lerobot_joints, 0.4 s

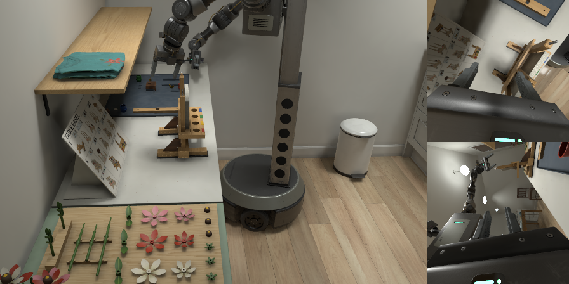R joints 46 21 -87 48 -51 84 -97, 420 -74 929, -31 92 24, 4 26 -96, 31. L joints 5 115 -36 104 -33 21 -132, 381 635 1120, 33 -13 -94, -82 -52 -22, 82. Torso joints 870. Base. Camera -139 2141 1734, 17 -84 -51, -98 -21 1
{"right_j1.pos": 45.5, "right_j2.pos": 21.2, "right_j3.pos": -87.2, "right_j4.pos": 48.1, "right_j5.pos": -50.7, "right_j6.pos": 84.0, "right_j7.pos": -97.2, "right_grip.pos": 29, "left_j1.pos": 5.0, "left_j2.pos": 115.3, "left_j3.pos": -36.3, "left_j4.pos": 103.8, "left_j5.pos": -32.9, "left_j6.pos": 20.5, "left_j7.pos": -132.1, "left_grip.pos": 75, "t1.pos": 870.2, "forward.pos": 0.0, "left.pos": 0.0, "turn_left.pos": 0.0}

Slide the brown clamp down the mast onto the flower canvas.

{"right_j1.pos": 45.5, "right_j2.pos": 21.2, "right_j3.pos": -87.2, "right_j4.pos": 48.2, "right_j5.pos": -50.8, "right_j6.pos": 83.9, "right_j7.pos": -97.2, "right_grip.pos": 29, "left_j1.pos": 4.7, "left_j2.pos": 103.7, "left_j3.pos": -28.6, "left_j4.pos": 115.7, "left_j5.pos": -34.1, "left_j6.pos": -0.3, "left_j7.pos": -109.1, "left_grip.pos": 75, "t1.pos": 870.1, "forward.pos": 0.0, "left.pos": 0.0, "turn_left.pos": 0.0}
